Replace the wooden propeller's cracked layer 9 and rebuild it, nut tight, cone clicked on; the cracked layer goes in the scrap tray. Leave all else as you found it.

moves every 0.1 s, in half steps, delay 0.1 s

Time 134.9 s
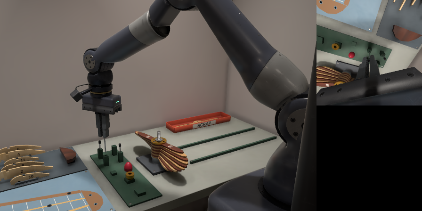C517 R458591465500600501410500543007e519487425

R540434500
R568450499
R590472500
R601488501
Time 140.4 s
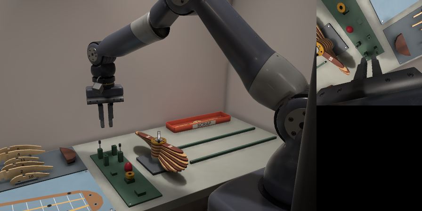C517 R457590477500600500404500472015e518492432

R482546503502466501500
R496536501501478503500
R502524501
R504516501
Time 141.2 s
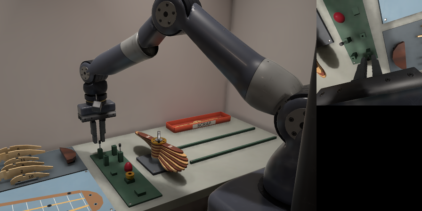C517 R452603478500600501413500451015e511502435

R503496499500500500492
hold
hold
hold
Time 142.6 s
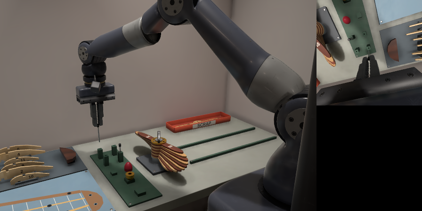C517 R452587478500600501413500450007e515495432

R544454493500464500500
R562466491500464500500
R574478492500464500500
R578490492500464500500
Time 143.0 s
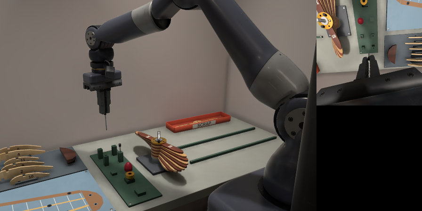C517 R460577477500600501428500431007e523486429

R579496490500464500500
R576498491501464498500
R576498491501464498500
R576500491500464500500
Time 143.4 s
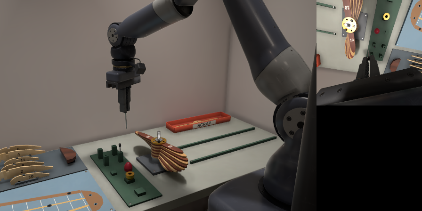C517 R476576475500600501449501414007e533477426

R576500491498464499500
R574504492498462499500
R554516494500464500500
R533526496501466498500
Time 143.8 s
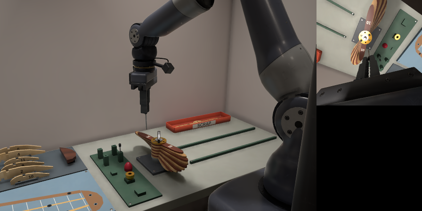C517 R492576473500600500475500403007e542472423

R515528499501478498500
R506522500
R503512499
hold
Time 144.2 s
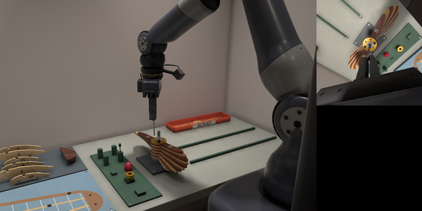C517 R496582473500600500491500400007e543472424

hold
hold
R500500500
R498504499
R500508500
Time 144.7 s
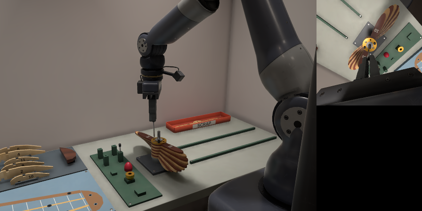C517 R496583473500600500491500400007e542472424

R500508500
R503506499
R503506499
R502506501
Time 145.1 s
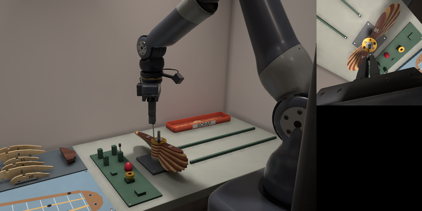C517 R496585473500600500491500400007e541473425

hold
hold
hold
R503520499
R503540499
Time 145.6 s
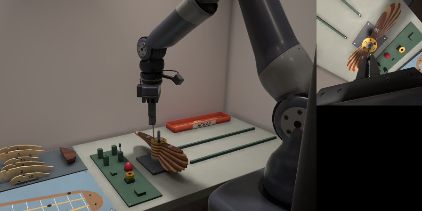C517 R496585473500600500491500400007e541473425

R502544501
R502538501
R503530499
R503524499
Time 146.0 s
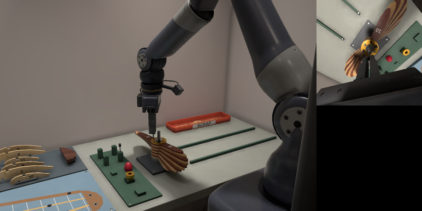C517 R496594473500600500491500400007e538476429

R503514499
hold
hold
R502498501500500500508
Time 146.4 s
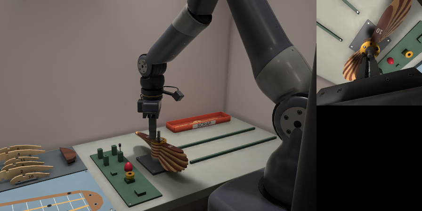C517 R496598473500600500491500400007e536478430

hold
hold
hold
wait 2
R503470499
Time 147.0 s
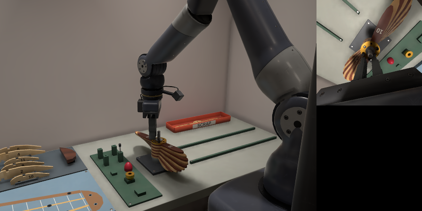C517 R496598473500600500491500400015e536478430

R497442497
R476444496
R449462496
R426484495
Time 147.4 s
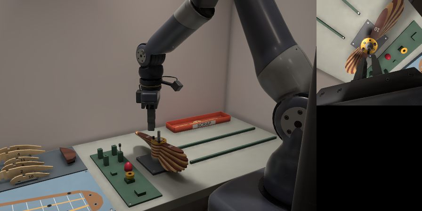C517 R494589473500600501491501400015e539475427

R414500493
R418524495
R430544494
R457554497
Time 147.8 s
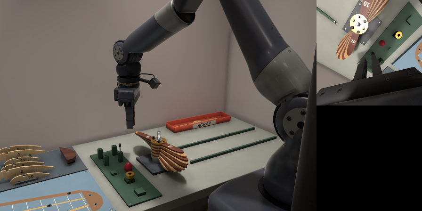C517 R477589472501600500490500400015e529481428

R482552498
R496540499
R500528500
R503518499
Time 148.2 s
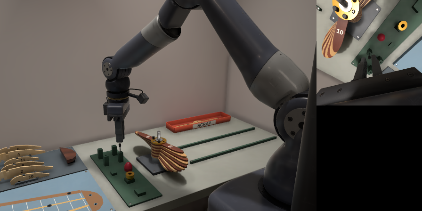C517 R470599472501600500490500400015e522488431

R503512499
R503506499
hold
hold
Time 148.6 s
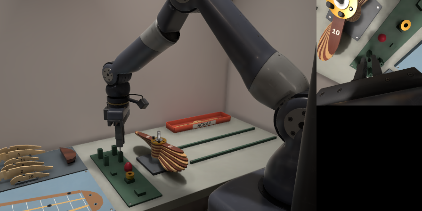C517 R470603472500600500491500400015e521489431

R502498501500500500492
hold
hold
hold
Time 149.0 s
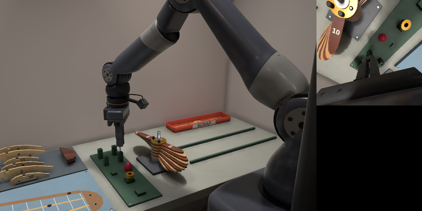C517 R470603472500600500491500400007e521490432

hold
R504498499501500503497
hold
R503498499500500500500
R503498499500500500507
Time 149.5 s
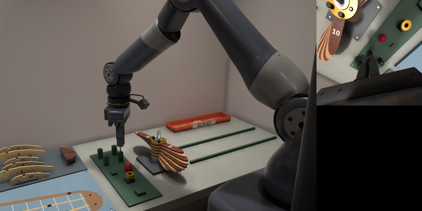C517 R471603472500600501491501400006e521489431

R502490501500500500500
R502474501
R500458500
R503448499
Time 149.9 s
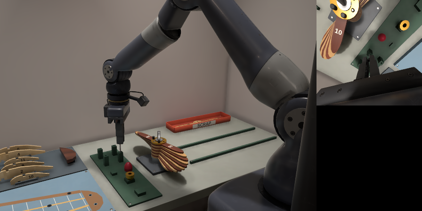C517 R470600472500600501490501400007e522488431

R503442499
R503434499
R507428498
R518428497
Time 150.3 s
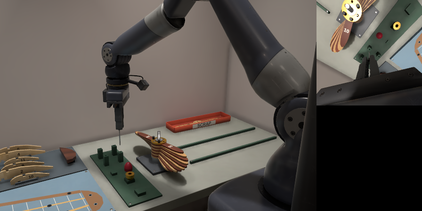C517 R470587472500600501490501400007e526483428

R537434495
R561444492
R580462492
R591480491
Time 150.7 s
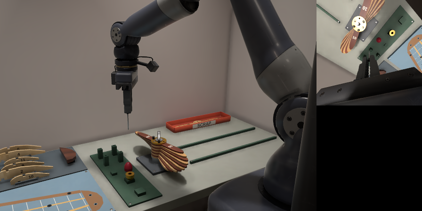C517 R480574470500600501490501400007e535475423

R595494493
R593498492
R582506493
R559520494
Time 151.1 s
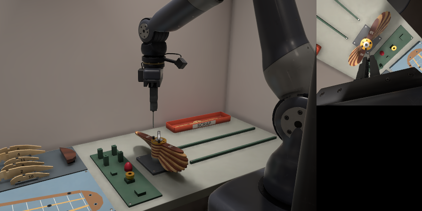C517 R499573469499600501490501400007e547468418

R537536497
R515548499
R504544499
hold
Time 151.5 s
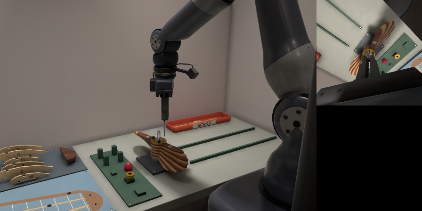C517 R506581468500600500490500400007e549468419

R500502500
hold
hold
R500502500
R500504500
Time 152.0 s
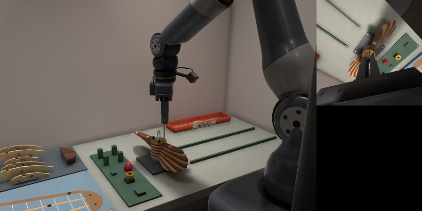C517 R506583468500600501491501400007e548468420

R500506500
R500506500
R500508500
R500508500
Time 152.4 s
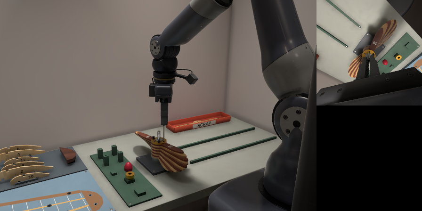C517 R505584468500600501491501400007e547469421

R503506499
R503502499
hold
hold
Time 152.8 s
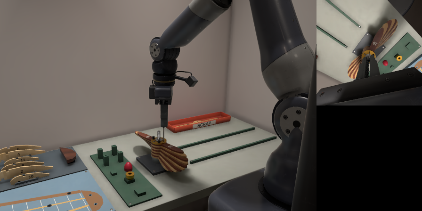C517 R505585468500600501491501400007e547469421

R503520499
R503540499
R502546501
R502538501
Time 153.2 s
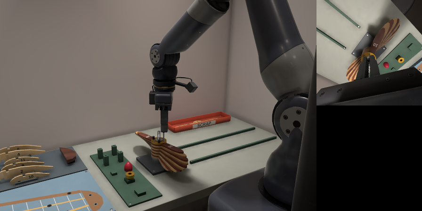C517 R505591468500600500491500400007e545471423

R503530499
R503524499
R503514499
hold
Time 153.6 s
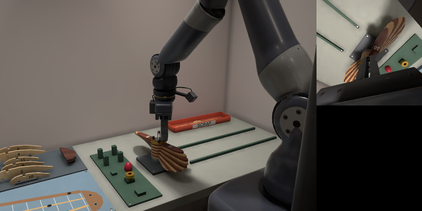C517 R505598468500600500491500400007e542474427

hold
R503500499500500500510
R503500499500500500508
hold
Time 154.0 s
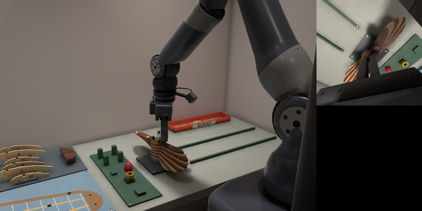C517 R505598468500600501491501400011e541474427

hold
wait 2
R502468501
R499442497500498500523
R491444489500486500500
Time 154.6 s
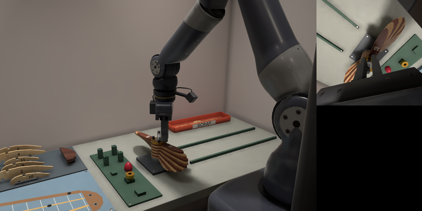C517 R505595468500600500491500400015e542473426

R478464476500474500500
R467484464500468500500
R458496455500466500500
R455498450500466500500
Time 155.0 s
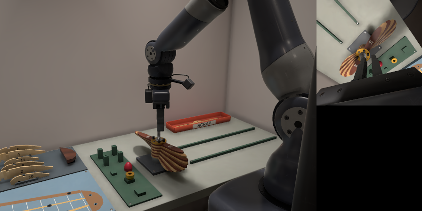C517 R501587463500600501507501400015e544470420

R455500450500466500500
R457504452500466500500
R457510452499466502500
R458520455499466502500
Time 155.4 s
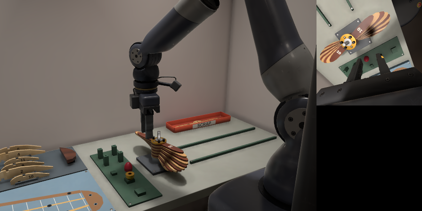C517 R491587453500600501532501405038e540470416

R463532459500466500500
R471544467500466500500
R476554476500466500500
R487558483497466501500
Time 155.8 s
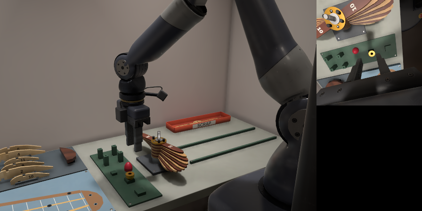C517 R482594444500600501555501417038e532474415

R493560489497466501500
R497550495500468500500
R499536497502470501500
R500518500501480503500
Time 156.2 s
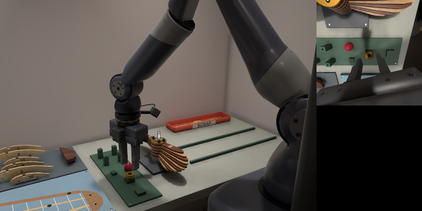C517 R480607442500600500574500433038e524480417

R504504501
R504498501500500500500
R503498499
hold
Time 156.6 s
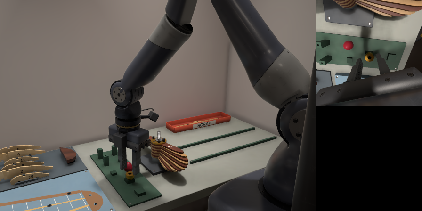C517 R480609442500600501580501440038e522481418

R502500501
R502508501
R502516501
R503518499
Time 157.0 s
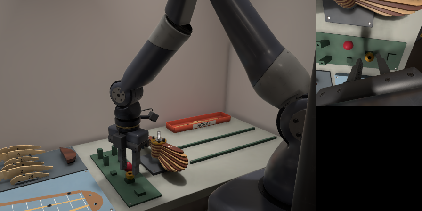C517 R480610442500600501580501440038e522482418

R503514499
R501506498
hold
R502500501
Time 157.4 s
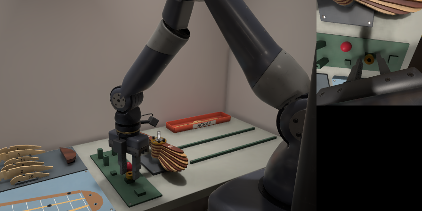C517 R480613441500600501580500440038e520483419

R504500501500500500482
hold
hold
hold
